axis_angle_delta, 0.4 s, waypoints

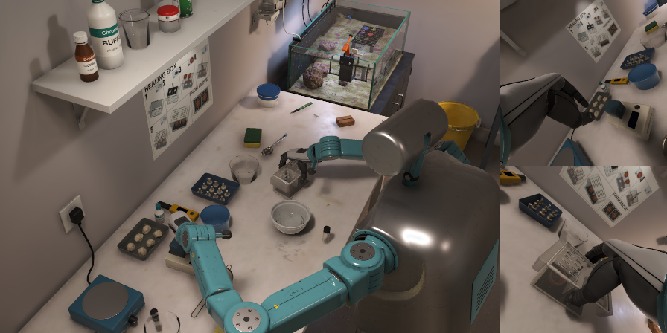R 594 -221 65, 17 -1 -98, 98 -7 17, 77, tips 15 1 125, 21 96 126, 4 92 125. L 598 328 198, 31 -11 -94, -89 32 -33, 6, tips 15 -32 124, 15 -62 125, 6 -43 74. Base. Camera -202 1004 1288, 49 -60 -63, -79 -62 -2

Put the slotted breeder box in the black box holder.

right position: 0.0 0.0 0.0; gripper: 5.9; thumb: 0.1 3.4 -0.2; index: -0.1 -2.1 0.3; middle: 0.0 -1.0 -0.1
left gripper: 0.5; thumb: 0.0 -0.1 0.0; index: 0.0 0.0 0.0; middle: 0.0 0.0 0.0
base: 0.0 0.0 0.0
